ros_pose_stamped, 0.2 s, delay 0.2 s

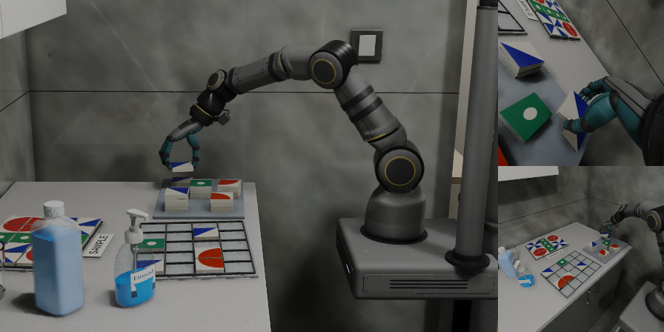R 550 -186 986, 0 0 -100, 98 18 0, 46, tips 13 9 104, 18 68 105, 3 69 105. Base. Camera 416 1590 1490, -2 -96 -27, -100 2 1
pose: {position: {x: 0.5499, y: -0.1860, z: 0.9860}, orientation: {x: -0.639, y: -0.770, z: 0.000, w: 0.000}}
gripper: {position: 0.0465}
thumb: {thumb_x: 0.0127, thumb_y: 0.0093, thumb_z: 0.1045}
index: {index_x: 0.0179, index_y: 0.0681, index_z: 0.1052}
middle: {middle_x: 0.0032, middle_y: 0.0686, middle_z: 0.1048}
base: {forward: 0.0000, left: 0.0000, turn_left: 0.000}

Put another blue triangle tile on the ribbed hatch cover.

pose: {position: {x: 0.5425, y: -0.0607, z: 0.9992}, orientation: {x: -0.478, y: -0.878, z: 0.001, w: -0.002}}
gripper: {position: 0.0317}
thumb: {thumb_x: 0.0130, thumb_y: 0.0208, thumb_z: 0.1036}
index: {index_x: 0.0177, index_y: 0.0606, index_z: 0.1045}
middle: {middle_x: 0.0033, middle_y: 0.0641, middle_z: 0.1041}
base: {forward: 0.0001, left: 0.0000, turn_left: 0.000}
